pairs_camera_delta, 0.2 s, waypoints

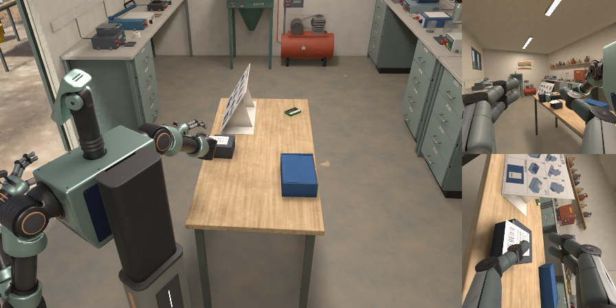R -147 -123 1970, 83 -13 55, 27 -76 -59, 29, tips 0 -24 146, 12 23 147, -12 23 147. L -655 26 1333, 47 -71 52, 87 31 -37, 65, tips 0 42 145, 12 -40 147, -12 -41 146. Base. Camera 1955, -4 -83 -56

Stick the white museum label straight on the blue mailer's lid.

R: position x=-7 y=+13 z=+20 rotation rx=-0.2 ry=-0.2 rz=-0.1 grip=+1 thumb thumb_x=+0 thumb_y=+0 thumb_z=+0 index index_x=+0 index_y=+0 index_z=+0 middle middle_x=+0 middle_y=+0 middle_z=+0 | L: position x=+0 y=+0 z=+0 rotation rx=+0.1 ry=+0.0 rz=+0.0 grip=-1 thumb thumb_x=+0 thumb_y=-1 thumb_z=+0 index index_x=+0 index_y=+0 index_z=+0 middle middle_x=+0 middle_y=+0 middle_z=+0 | base forward=+0 left=+0 turn_left=+0.0
